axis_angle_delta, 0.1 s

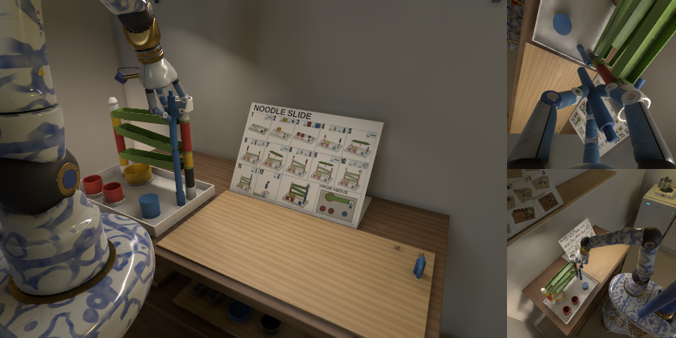R 468 121 299, 28 0 -96, 96 -1 28, 14, tips 0 -13 146, 14 8 146, -14 8 146. Base. Camera -151 -484 554, 78 45 -44, 50 -87 0

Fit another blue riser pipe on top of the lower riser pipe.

position: 0.4 0.4 0.0; rotation: 0.22 -0.98 0.00 0.7; gripper: 0.0; thumb: 0.0 1.4 -0.7; index: -2.2 -1.0 -1.3; middle: 2.1 -1.0 -1.2
base: 0.0 0.0 0.0
